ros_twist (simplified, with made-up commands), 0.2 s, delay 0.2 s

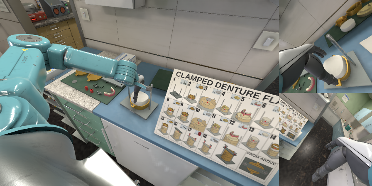R 251 -468 434, 0 0 -100, 100 1 0, 96, tips 15 -12 123, 21 106 124, 4 106 125. L 446 345 98, 2 3 -100, -91 -41 -3, 90, tips 15 6 124, 24 -99 125, 7 -100 126. Base. Head 40 44. Camera 109 53 527, 55 46 -70, 64 -77 0

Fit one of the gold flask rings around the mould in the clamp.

right_twist: {linear: {x: 0.000, y: 0.000, z: 0.000}, angular: {x: 0.00, y: 0.00, z: 0.00}}
right_gripper: {position: 0.096}
right_thumb: {thumb_x: 0.000, thumb_y: 0.000, thumb_z: 0.000}
right_index: {index_x: 0.000, index_y: 0.000, index_z: 0.000}
right_middle: {middle_x: 0.000, middle_y: 0.000, middle_z: 0.000}
left_twist: {linear: {x: 0.144, y: 0.122, z: 0.076}, angular: {x: -0.01, y: -0.01, z: 0.33}}
left_gripper: {position: 0.090}
left_thumb: {thumb_x: 0.000, thumb_y: 0.000, thumb_z: 0.000}
left_index: {index_x: 0.000, index_y: 0.000, index_z: 0.000}
left_middle: {middle_x: 0.000, middle_y: 0.000, middle_z: 0.000}
cmd_vel: {linear: {x: 0.000, y: 0.000}, angular: {z: 0.00}}
head: {pan: 0.00, tilt: 0.00}
